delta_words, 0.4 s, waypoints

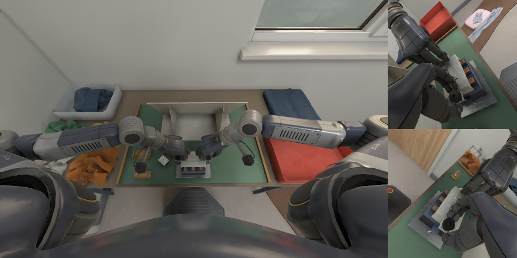R 64 535 193, 1 100 0, -99 1 -13, 30, tips 15 24 125, 24 70 126, 7 69 125, -10 40 66, -21 39 59. L -70 535 189, 0 100 0, -100 0 -6, 29, tips 15 -24 125, 24 -69 125, 6 -69 125, -10 -40 66, -21 -39 59. Base. Head 0 58. Camera 1472, 0 85 53, 100 0 0

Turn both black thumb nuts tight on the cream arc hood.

R left 2 near 1 ccw 41 close 13t500507500i500492500m500495500r500500499l500500500 L right 1 down 1 ccw 41 close 11t500494500i500504500m500506500r500500500l500499500 B500500500
